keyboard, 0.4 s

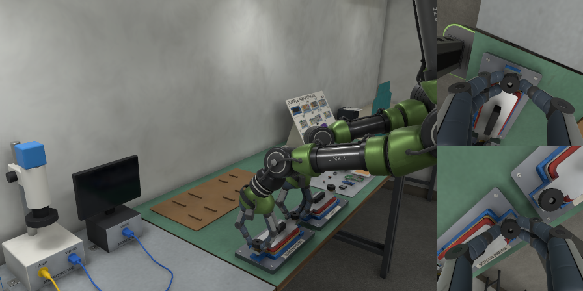R 223 506 932, 3 100 0, 96 -3 28, 22, tips 0 -21 145, 12 18 146, -12 19 147. L 96 505 783, 4 100 -1, -91 4 41, 22, tips 0 21 146, 12 -17 146, -12 -19 146. Base. Camera 569, 0 30 95, 100 1 0

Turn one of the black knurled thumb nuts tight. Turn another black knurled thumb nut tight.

R> d1 s1 q39 z12 thumb 0 -7 0 index 0 7 0 middle 0 7 0 L> r1 s1 q38 z11 thumb 0 6 0 index 0 -7 0 middle 0 -5 0
